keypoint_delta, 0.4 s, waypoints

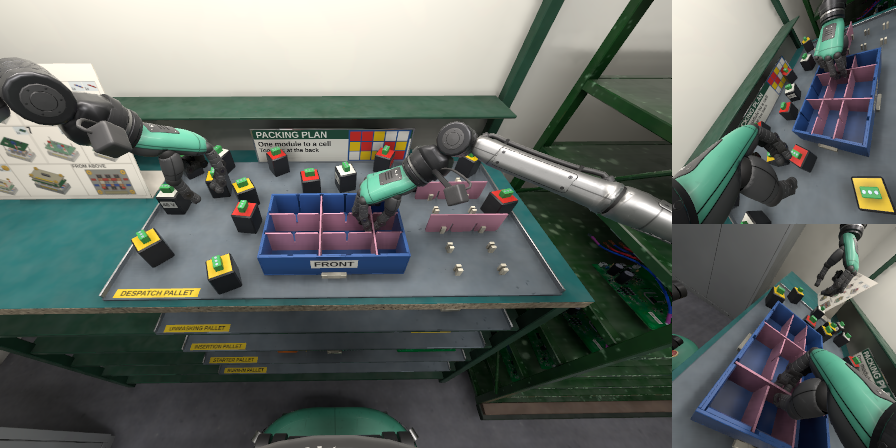R 76 400 353, -6 100 0, -100 -6 4, 1, tips 15 39 125, 24 54 126, 6 55 125, -10 42 58, -22 41 52. L -233 301 346, 0 100 0, -63 0 -77, 25, tips 15 -27 124, 23 -67 125, 6 -67 125, -10 -41 66, -21 -39 59. Base. Head -1 43. Camera 462, 0 75 66, 100 0 0

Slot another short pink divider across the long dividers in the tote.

R501474500510501500490500501t500494500i500508500m500507500r500500500l500499501 L500500500t500500500i500500500m500501500r500500500l500501499 B500500500
